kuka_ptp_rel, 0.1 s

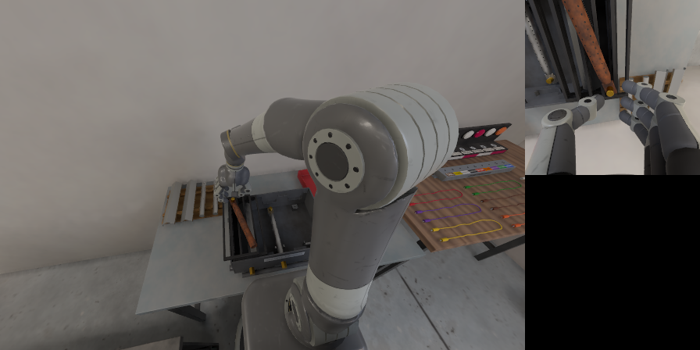R joints -2 6 19 121 -7 51 -81, 487 187 211, 11 16 -98, 10 98 18, 27, tips 0 -26 176, 30 24 178, 0 25 178, -30 24 178. Torso joints 742. Base. Camera 20 143 788, 68 -12 -72, -18 -98 0

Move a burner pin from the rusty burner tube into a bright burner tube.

PTP_REL {A1 -0.11, A2 0.11, A3 -0.03, A4 0.00, A5 -0.25, A6 -0.04, A7 0.44}
GRIP(27.3)
